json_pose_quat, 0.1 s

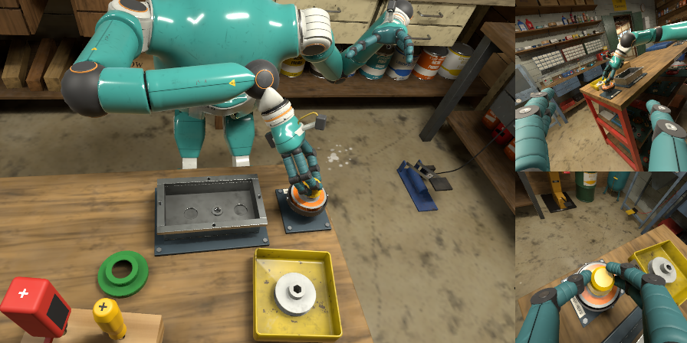R 536 137 101, 51 49 -70, 83 -51 24, 23, tips 0 -21 145, 12 15 145, -12 23 147. L 216 375 198, 81 -58 -7, -56 -74 -37, 126, tips 0 75 145, 12 -74 147, -12 -74 147. Base. Camera 958 -128 665, -62 20 -76, 17 98 13
{"right": {"position": [0.536, 0.137, 0.101], "rotation": [0.080, -0.783, -0.489, -0.377], "gripper": 0.023, "thumb": [0.000, -0.021, 0.145], "index": [0.012, 0.015, 0.145], "middle": [-0.012, 0.023, 0.147]}, "left": {"position": [0.216, 0.375, 0.198], "rotation": [0.083, 0.640, -0.353, 0.677], "gripper": 0.126, "thumb": [0.000, 0.075, 0.145], "index": [0.012, -0.074, 0.147], "middle": [-0.012, -0.074, 0.147]}, "base": [0.000, 0.000, 0.000]}

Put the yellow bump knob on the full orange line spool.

{"right": {"position": [0.536, 0.137, 0.100], "rotation": [0.080, -0.783, -0.489, -0.376], "gripper": 0.008, "thumb": [0.000, -0.018, 0.144], "middle": [-0.012, 0.017, 0.145]}}
